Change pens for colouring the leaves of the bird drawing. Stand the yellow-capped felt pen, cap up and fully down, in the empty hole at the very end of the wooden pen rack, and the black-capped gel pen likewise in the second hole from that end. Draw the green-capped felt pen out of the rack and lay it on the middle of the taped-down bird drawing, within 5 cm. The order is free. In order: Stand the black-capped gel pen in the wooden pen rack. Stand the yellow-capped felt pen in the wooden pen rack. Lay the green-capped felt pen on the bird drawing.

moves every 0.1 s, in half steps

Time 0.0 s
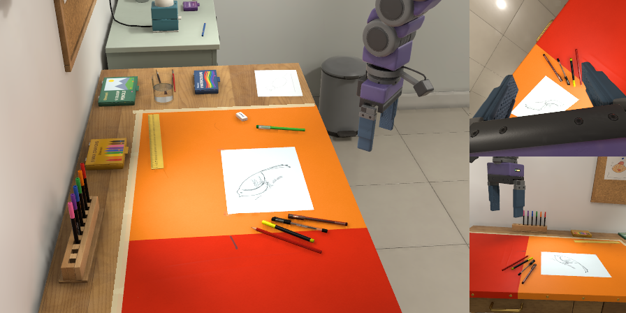C532 R570658521500600500443500418094e601552493

R502498499
B501498503
B505494511
B511487523
B517481535
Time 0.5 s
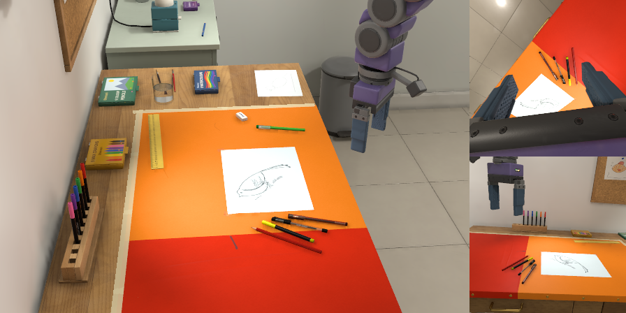C532 R565658519500600500446500416094e598552494

R505498506 B522475546
B527470555
B531467563
B534464569
B537461575
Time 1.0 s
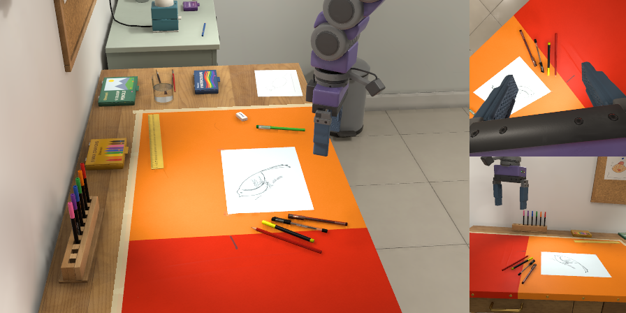C532 R546658517500600500464500407094e582552498

B539460578
B540459579
B539460578
B538460577
B536462574
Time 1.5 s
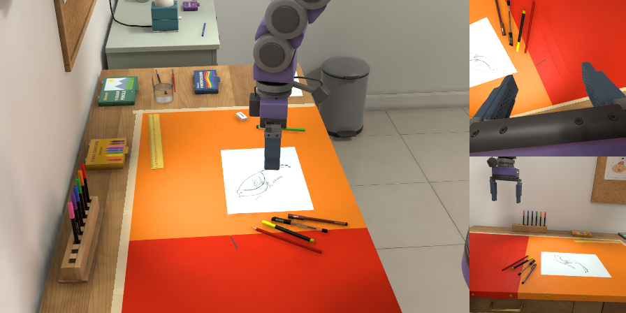C532 R515658504501600500495500400094e558552497

B533465567
B530469560
B526473552
B520478542
B514483530
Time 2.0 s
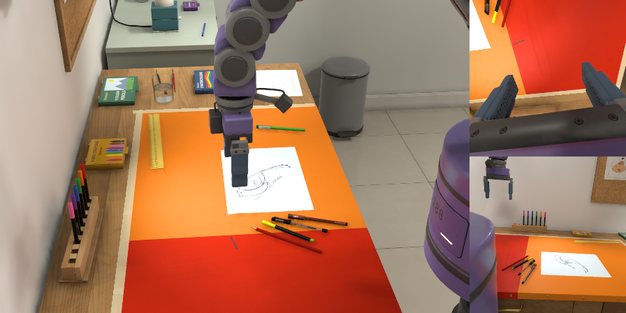C532 R499658492501600500515500401094e541552492

B509489519
hold
hold
hold
hold
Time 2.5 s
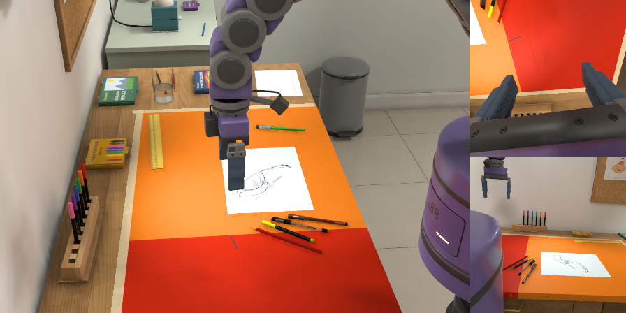C532 R497658489501600500517500401094e539552491

hold
hold
hold
hold
hold
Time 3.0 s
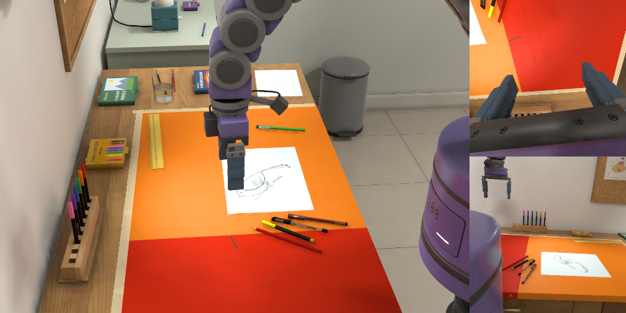C532 R497658490501600500517500401094e539552491

R511510512499504496460
R524524525499508488460
R536540541498512481460
R545552549499516476460
R550558555497518472460
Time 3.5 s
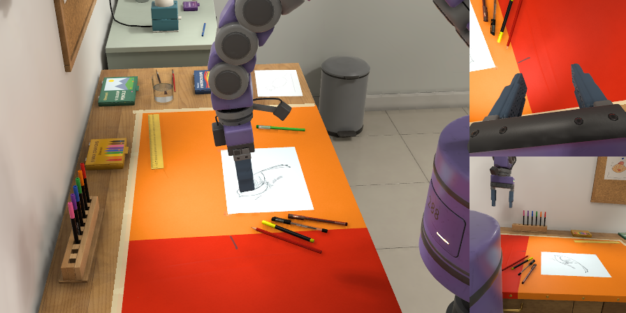C532 R505668499516599498507497400062e534558498

R552560558497518470460
R552562558498518471500
R551560557498518471500
R556560558497518470500
R554560557498518471500
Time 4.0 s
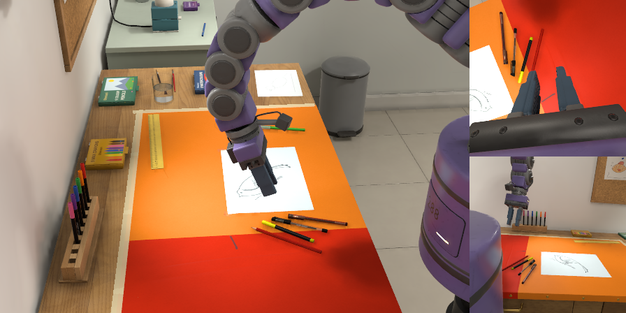C532 R519685514542590490488494401027e525576514

R554562554498518471500
R551562554498518471500
R552566551498518471500
R545568549499516476500
R543570543499514478500
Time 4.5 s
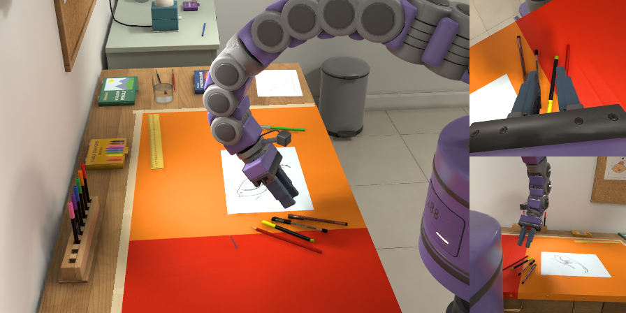C532 R532703528561577479471497404027e520601530

R534566535499512483500
R525550523500508487500
R518532514501506492500
R509514506
R506504501
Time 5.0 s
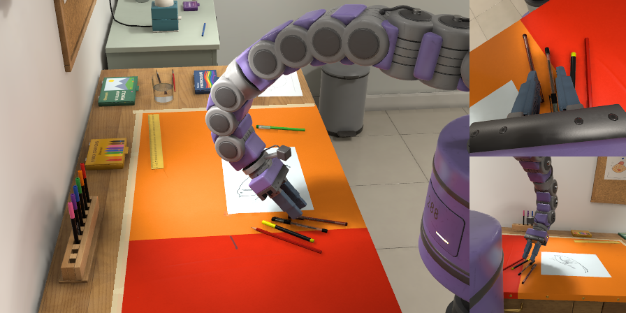C532 R536714533566571475465500406027e519617537

R502498499500500500500
hold
R503500498500500500491
R510512493
R514526489
